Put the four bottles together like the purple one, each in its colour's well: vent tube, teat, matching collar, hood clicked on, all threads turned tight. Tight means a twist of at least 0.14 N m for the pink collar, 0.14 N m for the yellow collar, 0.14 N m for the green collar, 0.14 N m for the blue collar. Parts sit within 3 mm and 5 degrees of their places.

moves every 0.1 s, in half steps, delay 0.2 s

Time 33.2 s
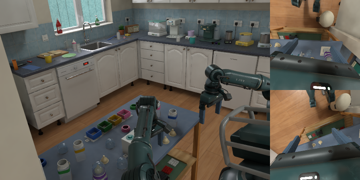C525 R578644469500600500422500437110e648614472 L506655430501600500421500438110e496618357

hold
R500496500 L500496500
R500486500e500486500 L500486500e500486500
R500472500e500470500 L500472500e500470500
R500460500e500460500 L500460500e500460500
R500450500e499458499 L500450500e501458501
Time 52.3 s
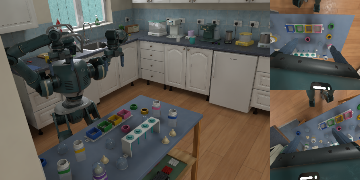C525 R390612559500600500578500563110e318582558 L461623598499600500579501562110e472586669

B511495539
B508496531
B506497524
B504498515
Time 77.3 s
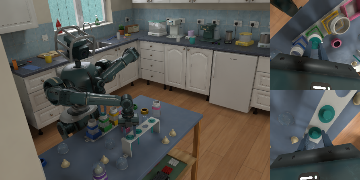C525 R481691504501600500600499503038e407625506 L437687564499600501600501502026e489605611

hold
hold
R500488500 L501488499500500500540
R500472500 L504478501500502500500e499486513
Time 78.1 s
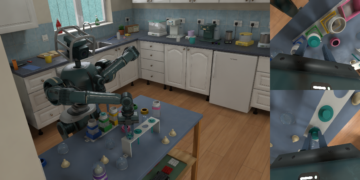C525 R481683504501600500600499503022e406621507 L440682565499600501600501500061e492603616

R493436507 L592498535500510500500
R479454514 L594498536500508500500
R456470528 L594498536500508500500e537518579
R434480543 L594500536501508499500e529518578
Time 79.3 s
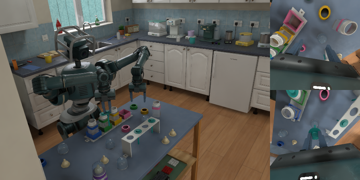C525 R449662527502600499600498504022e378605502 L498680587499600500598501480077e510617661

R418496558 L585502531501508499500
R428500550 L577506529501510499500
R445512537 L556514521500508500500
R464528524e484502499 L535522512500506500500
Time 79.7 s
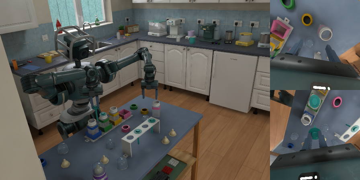C525 R428660542501600498600499504022e364603502 L520680595499600500596501473077e511622670

R484550512e501508496 L516522503
R496564502e512516489 L504514501
R500562500 L500508500
R500552500
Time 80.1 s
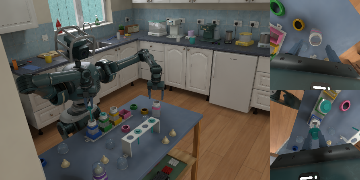C525 R421666546501600499600499504022e362603501 L527684598498600500595501469077e511625671

R500534500 L500500500
R500518500
R500508500
hold
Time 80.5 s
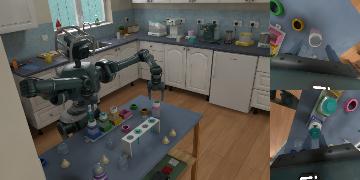C525 R421678546501600499600499504022e366607499 L527685598499600500595501470077e511625671

hold
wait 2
R500528500 L500530500
R499554499 L501558501
R500544497e514512496 L501570501e504518498
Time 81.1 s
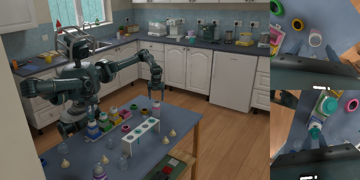C525 R421679546501600499600499504022e366607499 L527685598499600500595501470077e511625671

R501520499500502500516 L500564500
L499544501
R500498500500500500500 L500526500499500499475
L500514500
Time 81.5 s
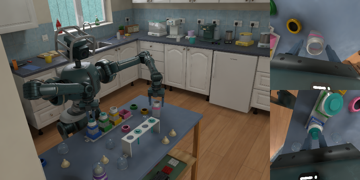C525 R421687546501600499600499503027e369610498 L527700598499600500595501470077e513630670

L500508500
hold
hold
hold
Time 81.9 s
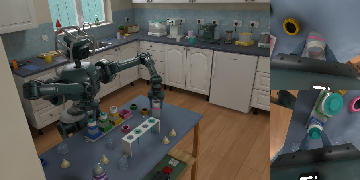C525 R421687546501600499600499503038e369610498 L527703598499600500595501470057e513631670

hold
L500500500500500500496
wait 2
R500488500500500500518 L500492500
R499476499 L500482500500498500500
R494470489 L494470500500486500500
R486472474 L486464501500474500500
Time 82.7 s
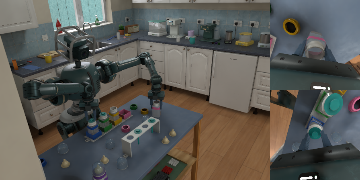C525 R421686546500600499600500503038e368610498 L527702598499600500595501470055e513630670

R476486449 L469462502500468500500
R467502429e416540489 L450464501500466500500e495478509
R459518417e409552490 L435472500501466501500e493478507
R457526413e409562496 L425478502501466501500e495480506
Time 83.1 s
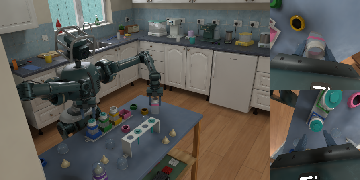C525 R417681538501600499600499503056e353614496 L522694598500600499599500489055e511627672

R457532410e414564503 L419484503500464500500
R456532412 L419488503500464500500
R456530412 L419488503501464501500
R457532410 L421488501500466503500
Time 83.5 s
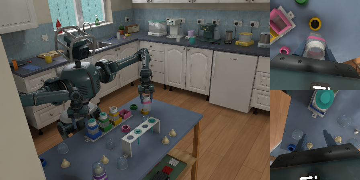C525 R408687519501600500600499503056e334629497 L505689599500600500599500516055e510623673

R457532410499498499500 L422488503499466501500
R457532413 L421488504500464500500
R459532417 L422488503500464500500e494468473
R465532425 L426490501500464500500e491464471
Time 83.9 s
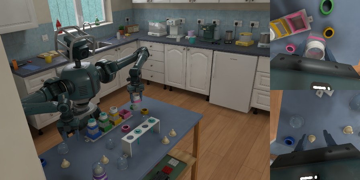C525 R398693499501600500600499504056e322641502 L488687599500600500591500542055e510619670

R476534446 L434494502500464503500e491470471
R486534468 L445500501500464503500
R494526486 L462508501499468501500
R498516496 L476516500500474500500
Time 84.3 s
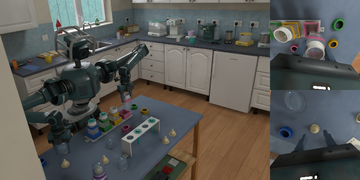C525 R391701485501600500600499504056e318644504 L472685600500600500576500565055e508612663

L489518501500486500500
L496516502
hold
hold
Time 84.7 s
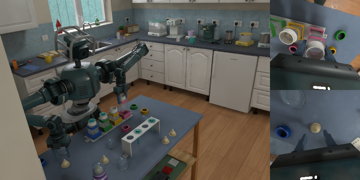C525 R391704484501600499600499504056e318644504 L467688600500600500566500576055e508611660

hold
hold
hold
R503520500 L503512500
R506542500 L506526500
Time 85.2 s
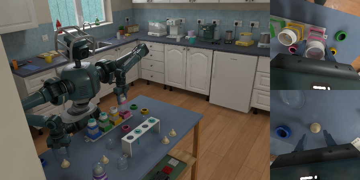C525 R391704484501600499600499504056e318644504 L467688600499600500566501575055e508611660

R503550500 L503532500
R500546500 L500532500
R500534500 L500534500
R500522500500500500474 L500534500
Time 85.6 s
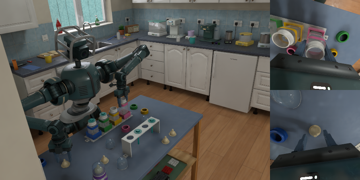C525 R392714484501600499600499504056e320644503 L468695600499600500566500575055e510614658

R500512500 L500528500
R500506500 L500518500500500500517e503502494
hold
R500502500 L500502500
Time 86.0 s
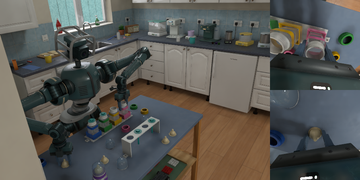C525 R392717484501600499600499504037e321644502 L468701600499600500566501575055e511617655

hold
hold
R500502500500500500496 L500500500
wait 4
R500488500 L500486500
R502474504 L500470500
